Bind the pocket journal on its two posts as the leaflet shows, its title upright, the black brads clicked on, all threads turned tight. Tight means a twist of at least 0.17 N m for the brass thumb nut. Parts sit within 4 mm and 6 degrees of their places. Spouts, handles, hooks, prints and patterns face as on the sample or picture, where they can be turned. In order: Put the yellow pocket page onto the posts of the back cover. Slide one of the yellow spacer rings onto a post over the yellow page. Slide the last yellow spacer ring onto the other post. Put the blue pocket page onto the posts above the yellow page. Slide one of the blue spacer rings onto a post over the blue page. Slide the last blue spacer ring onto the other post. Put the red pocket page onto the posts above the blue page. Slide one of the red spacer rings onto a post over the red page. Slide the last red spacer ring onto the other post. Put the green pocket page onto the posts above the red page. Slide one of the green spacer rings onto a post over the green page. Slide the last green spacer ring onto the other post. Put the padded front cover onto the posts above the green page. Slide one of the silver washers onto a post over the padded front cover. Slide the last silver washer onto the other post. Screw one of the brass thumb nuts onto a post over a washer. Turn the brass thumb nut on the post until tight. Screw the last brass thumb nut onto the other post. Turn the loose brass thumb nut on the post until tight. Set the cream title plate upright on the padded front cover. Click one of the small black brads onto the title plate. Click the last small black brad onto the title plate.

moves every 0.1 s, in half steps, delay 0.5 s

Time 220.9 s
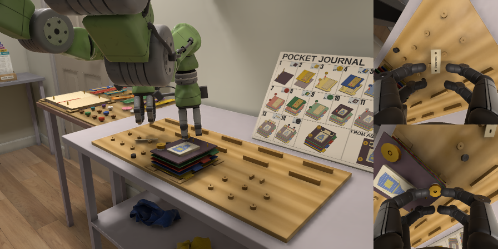C519 R505579449508600499509500600018t519482630i518517631m482510628r482491628e485516374 L470580479504598480497520598034t519525631i518475631m482476631r482524630e423507429

hold
R503502496499490498500t500502499i500494498
R504502498499480498500t500501500i500498499
R504502500500460500500t500499500i500501500m500501500r500499500
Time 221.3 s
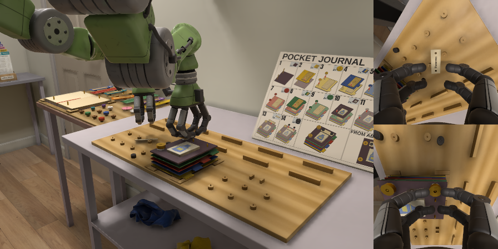C519 R504579446506600494570500571018t519482630i518517631m482510628r482491628e485517374 L470580479504598480497520598034t519525631i518475631m482476631r482524630e423507429

R506502503500440500500t500499500i500502500m500502500r500498500
R506502508500414500500t500497500i500502500m500503500r500497500
R505500513499392498500t500497500i500503500m500503500r500497500
R501498515500384500500t500496500i500505500m500506501r500494501
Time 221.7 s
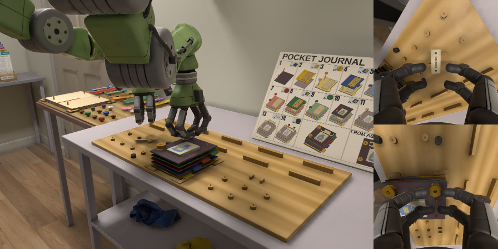C519 R504579446506600494571500571018t519482630i518517631m482510628r482491628e485517374 L470580479504598480497520598034t519525631i518475631m482476631r482524630e423507429

R497498515500384500500t500499500i500503500m500507501r500492501
R494498514500384500500i500501500m500506502r500493502
R491498514502384499500r500495501
R490500510502384499500m500502501r500497501
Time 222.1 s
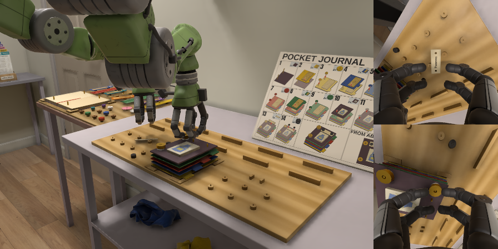C519 R505580448508600497536500593021t519481630i518518631m482512628r482489628e485517374 L470580479504598480497520598034t519525631i518475631m482476631r482524630e423507429

R486498508500386500500
R484498504500386500500
R483498502500384500500
R483500498500384500500
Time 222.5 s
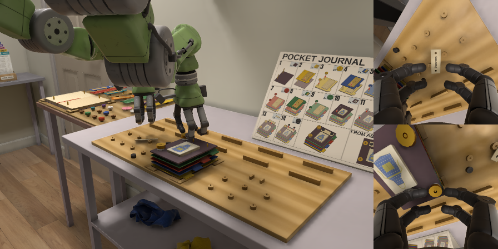C519 R505580452507600503454500589028t519478630i518522631m482519629r482482629e485516374 L470580479504598480497520598034t519525631i518475631m482476631r482524630e423507429

R483498493500384500500
R484498491501384502500
R486500487500384500500
R489498483500384500500
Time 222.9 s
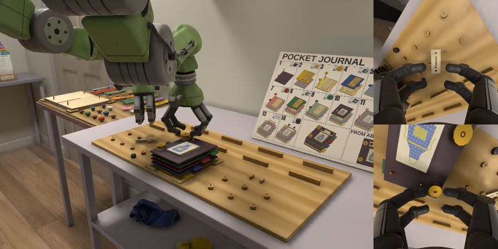C519 R502580454502600508403500525027t519479630i518522631m482520630r482479630e485515373 L470580479504598480497520598034t519525631i518475631m482476631r482524630e423507429

R490498481500384500500
R495498482500384500500
R499498480500384500500
R503500480500386500500
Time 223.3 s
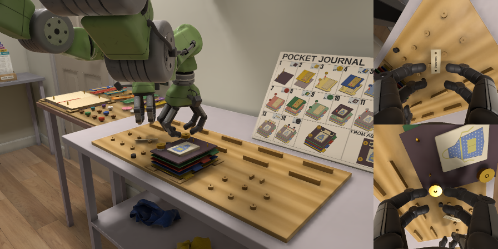C519 R498580453495600507418500443027t519479630i518522631m482520630r482479630e485514373 L470580479504598480497520598034t519525631i518475631m482476631r482524630e423507429

R506500481500384500500
R509498484500384500500
R510498485500384500500
R512500489500384500500
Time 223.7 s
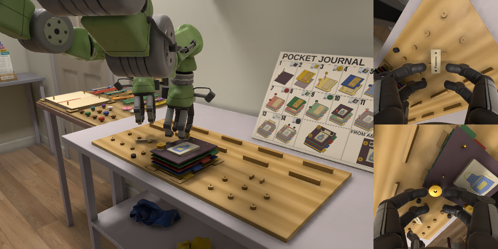C519 R496580450492600501488500401027t519479630i518522631m482520630r482479630e485512374 L470580479504598480497520598034t519525631i518475631m482476631r482524630e423507429

R516500492500384500500
R518498495500384500500
R516498496500392500500
R510500497500432500500
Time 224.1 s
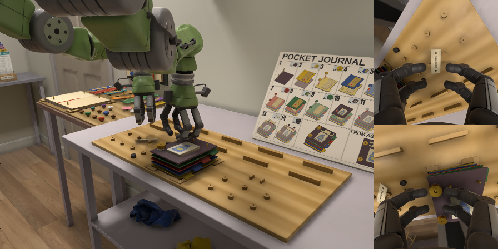C519 R497580446494600494566500425027t519479630i518522631m482520630r482479630e485509375 L470580479504598480497520598034t519525631i518475631m482476631r482524630e423507429

R502500499500474500500
hold
R499498498
hold
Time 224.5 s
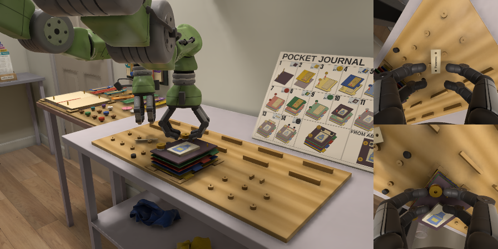C519 R501580445500600492600500500027t519479630i518522631m482520630r482479630e485507375 L470580479504598480497520598034t519525631i518475631m482476631r482524630e423507429

hold
R501498497
hold
hold
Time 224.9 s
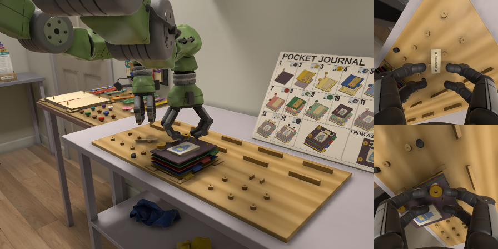C519 R502580445503600492595500530027t519479630i518522631m482520630r482479630e485506375 L470580479504598480497520598034t519525631i518475631m482476631r482524630e423507429

hold
R500498496500508500500t500506500i500494500m500496500r500505500
R500498496500516500500i500490500r500509500
R498498496500518500500i500495500m500496500r500505500
R496498497500518500500t500498500i500500499m500496500r500505500
R496500497500520500500i500501499m500496500r500503500
R496500497500524500500m500496501
R495500498500542500500t500504499i500493498m500496498r500504498
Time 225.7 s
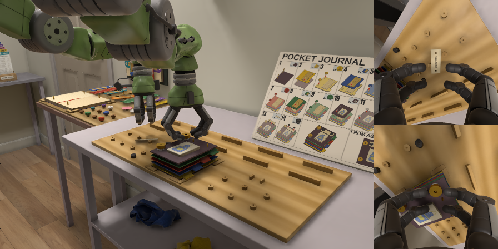C519 R502580445502600492596500528024t519480630i518520631m482520630r482480630e485506375 L470580479504598480497520598034t519525631i518475631m482476631r482524630e423507429

R490500498500564500500
R487498500500588500500t500505499i500492498m500497498r500504498
R485500501500604500500
R484502504500610500500
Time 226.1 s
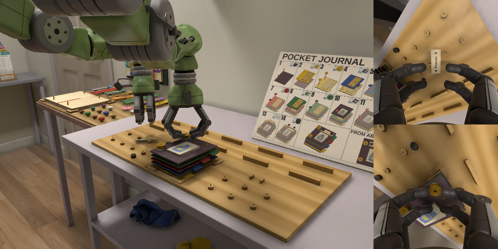C519 R501580445501600491599500514021t519481631i518518631m482515630r482487630e485506375 L470580479504598480497520598034t519525631i518475631m482476631r482524630e423507429

R486502508500612500500i500493497
R490502510500612500500
R493502513500612500500
R496502514500612500500
